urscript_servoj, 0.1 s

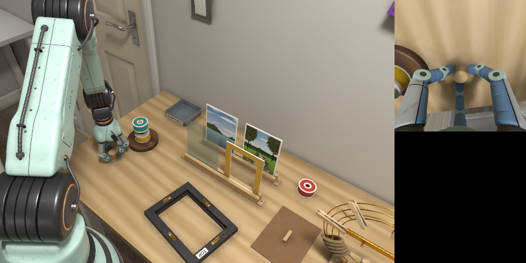R joints -55 46 110 -17 21 -81, 236 388 18, 0 0 -100, -88 48 0, 30, tips 0 -23 146, 20 12 146, -20 10 146. Torso joints 286. Base. Camera 12 -429 841, 43 60 -67, 81 -59 -1
servoj([-0.9637, 0.8104, 1.9123, -0.2928, 0.3639, -1.4093])
rq_move(201)
set_thumb([0.000, -0.023, 0.146])
set_index([0.020, 0.012, 0.146])
set_middle([-0.020, 0.010, 0.146])
set_torso([0.286])
set_base([0.000, 0.000, 0.0000])

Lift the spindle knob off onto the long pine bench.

servoj([-0.9646, 0.8006, 1.9162, -0.2889, 0.3693, -1.4135])
rq_move(135)
set_thumb([0.000, -0.043, 0.146])
set_index([0.037, 0.022, 0.146])
set_middle([-0.037, 0.021, 0.146])
